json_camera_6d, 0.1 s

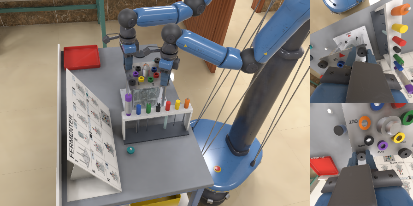R -120 -172 1217, -7 69 72, 32 70 -64, 27. L 44 -98 1158, -7 70 71, -31 67 -68, 32. Base. Camera 959, 7 -69 -72
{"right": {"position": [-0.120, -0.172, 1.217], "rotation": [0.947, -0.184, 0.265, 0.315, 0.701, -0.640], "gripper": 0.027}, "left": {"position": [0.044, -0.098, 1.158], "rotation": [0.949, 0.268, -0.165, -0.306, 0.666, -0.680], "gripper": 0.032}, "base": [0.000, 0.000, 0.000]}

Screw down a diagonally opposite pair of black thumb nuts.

{"right": {"position": [-0.121, -0.172, 1.217], "rotation": [0.947, -0.183, 0.265, 0.314, 0.702, -0.640], "gripper": 0.000}, "left": {"position": [0.045, -0.100, 1.161], "rotation": [0.947, 0.271, -0.170, -0.313, 0.670, -0.673], "gripper": 0.000}, "base": [0.000, 0.000, -0.001]}
